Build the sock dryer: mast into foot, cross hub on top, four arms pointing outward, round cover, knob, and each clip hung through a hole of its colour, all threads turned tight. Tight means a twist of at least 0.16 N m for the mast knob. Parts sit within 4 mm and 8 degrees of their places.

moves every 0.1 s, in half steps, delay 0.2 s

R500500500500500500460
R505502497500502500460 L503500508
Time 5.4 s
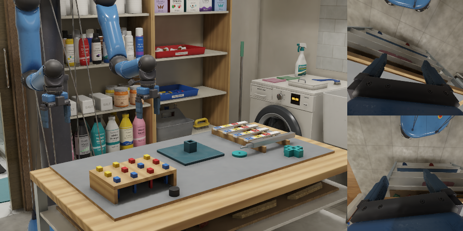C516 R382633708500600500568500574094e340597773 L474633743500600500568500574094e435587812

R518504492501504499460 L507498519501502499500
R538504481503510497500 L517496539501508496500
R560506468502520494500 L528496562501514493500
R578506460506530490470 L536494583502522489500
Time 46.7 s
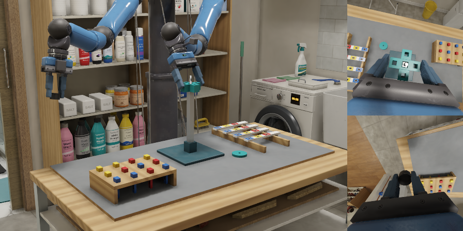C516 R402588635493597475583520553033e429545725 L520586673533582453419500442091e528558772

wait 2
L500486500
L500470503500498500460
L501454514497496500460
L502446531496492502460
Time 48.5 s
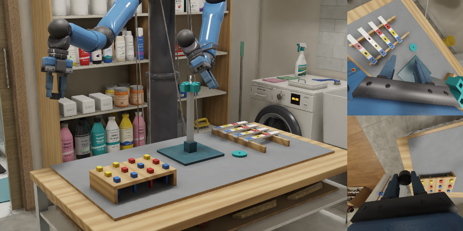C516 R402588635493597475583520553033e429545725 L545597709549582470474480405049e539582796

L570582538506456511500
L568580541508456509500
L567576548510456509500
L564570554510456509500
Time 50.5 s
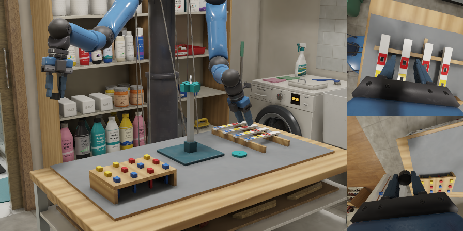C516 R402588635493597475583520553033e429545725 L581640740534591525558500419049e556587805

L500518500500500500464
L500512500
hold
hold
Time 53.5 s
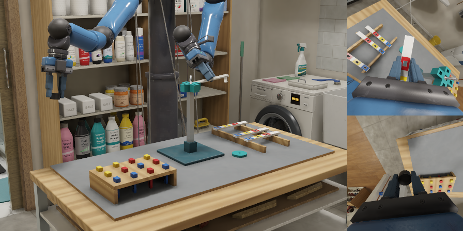C516 R402588635493597475583520553033e429545725 L539583703550572451452476416023e535580795

L404468466531536504500
L415484470535534509500
L428498476533532511500
L454506486525524508500
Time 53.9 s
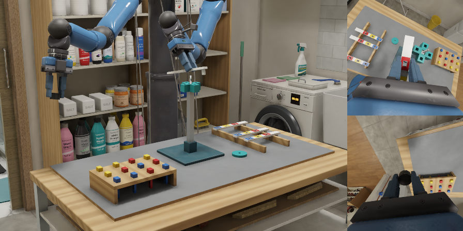C516 R402588635493597475583520553033e429545725 L518574695538581454431492428023e526568783

L476508494514516505500
L492506501506508502500
hold
hold
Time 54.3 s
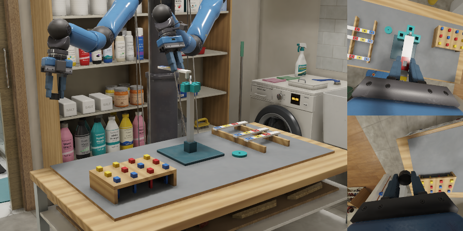C516 R401588635493597475583520553033e429545725 L507574691526590465419501441023e522558775

hold
hold
hold
hold
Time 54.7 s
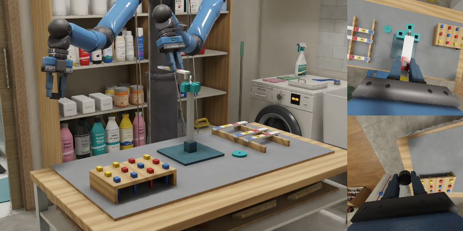C516 R402588635493597475583520553033e429545725 L506575691525590465418500442023e522558775

hold
L501506499501500501500
L503512497503498503500
L501512499
L500512500499500501500
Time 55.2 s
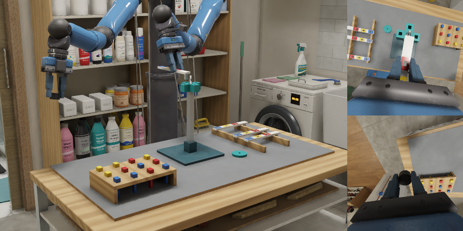C516 R402588635493597475583520553033e429545725 L506575691525590465418500442023e522558775

L500512500
L500510503
hold
L500500500
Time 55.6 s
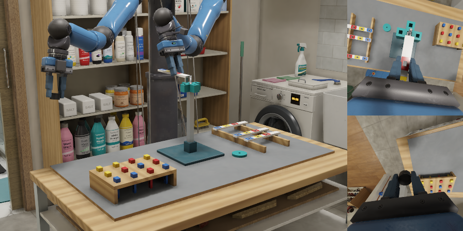C516 R402588635493597475583520553033e429545725 L507578691524591466419500442023e523559776

hold
hold
L500510500
L501518501
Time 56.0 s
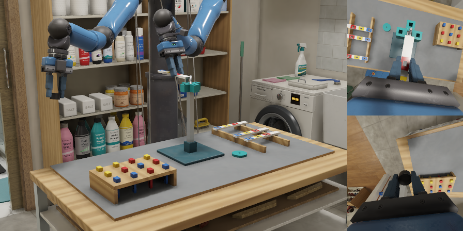C516 R402588635493597475583520553033e429545725 L507579691524591466419500442023e523560776

L500520503499500499500
L499516501497498497525
L499510501497498497500
hold
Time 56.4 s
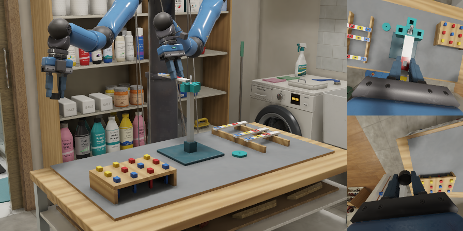C516 R402588635493597475583520553033e429545725 L507582691524591466419500441023e524561777

hold
hold
L501500499
hold
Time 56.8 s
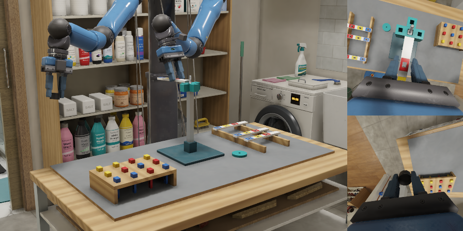C516 R402588635493597475583520553033e429545725 L506583691526590464419500441042e523562778

hold
hold
hold
L500486500
L503474503499498501500
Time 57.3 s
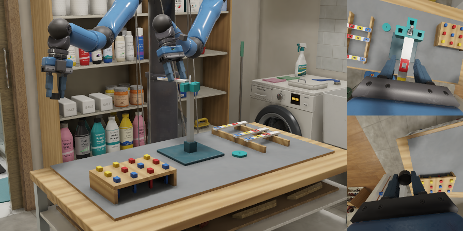C516 R402588635493597475583520553033e429545725 L507584691526590465419500441048e523562778

L515470508493494507500
L529474515487488518500
L550484528480480528500
L569498540478472537500
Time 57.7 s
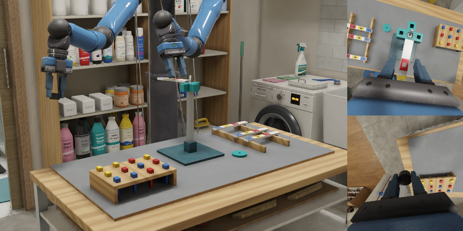C516 R401588635493597475583520553033e429545725 L508579691524590463421496439048e524562778

L575516551483468544500
L573530557491468546500
L567546560501466547500
L562556560510464546500
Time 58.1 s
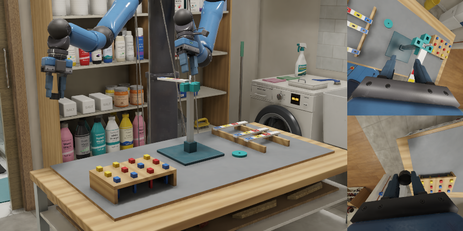C516 R402588635493597475583520553033e429545725 L521579699508588453439468428048e536575787

L556564560515464543500
L553568563520464541500
L552570565521464540500
L552568565523464537500
